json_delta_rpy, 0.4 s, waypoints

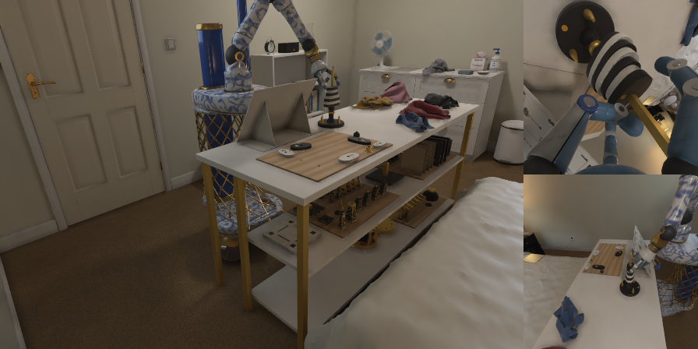R 351 367 958, 50 2 -87, 87 3 50, 90, tips 0 27 99, 57 33 146, -57 33 147. Base. Camera 1458 -1053 1249, -70 59 -40, 66 75 -5

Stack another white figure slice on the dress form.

{"arm": {"position": {"x": -11.4, "y": -0.8, "z": 30.3}, "thumb": {"thumb_x": 0.0, "thumb_y": -0.5, "thumb_z": -1.0}, "index": {"index_x": -0.2, "index_y": 0.0, "index_z": 0.0}, "middle": {"middle_x": -0.4, "middle_y": 0.5, "middle_z": 0.1}}, "base": {"forward": 0.2, "left": -0.3, "turn_left": 0.0}}
